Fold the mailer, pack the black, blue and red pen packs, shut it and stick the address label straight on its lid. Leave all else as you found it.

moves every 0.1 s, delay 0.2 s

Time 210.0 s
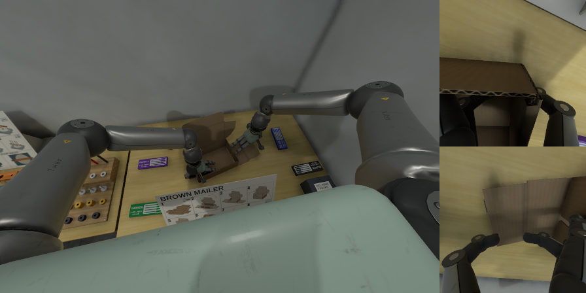C558 R542676365495599512410501457036t500470628i523595635m500524629r477595635e598566324 L469689323497600499410497456019t500519629i523397629m500482631r477396628e413577303 E488558

R498498499502501497500t500505499m500495499r500498502 Lr500501501
R497497498503501496500t500505499i500496502m500494499r500496503 Lm500493507
R495496497504501494500t500505499i500496503m500494499r500496503 Lr500502501
R492496495505502492500t500505499i500496503m500494499r500496503 Li500502502
R489496494506502490500t500506499m500494499r500497502 Lr500502501
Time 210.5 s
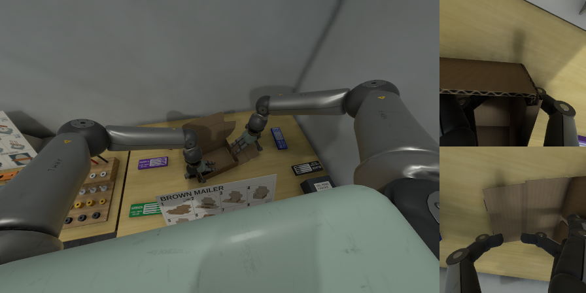C558 R541676365500599515409506458026t500476627i523593637m500520628r477593636e596566325 L469689323497600499410497456019t500519629i523397629m500482631r477396628e413577303 E488558

R489500494505501492500t500505499i500495503m500495499r500496502 Lr500501501
R490505496503501495500t500498502i500514490m500506504r500512490 Lt500491494i500501501m500494507r500499500
R495510497i500517487r500515489
R499513499498500503500i500517486r500517487 Li500500499r500502502
R500510500498499504500i500511490r500512490 Lr500502502
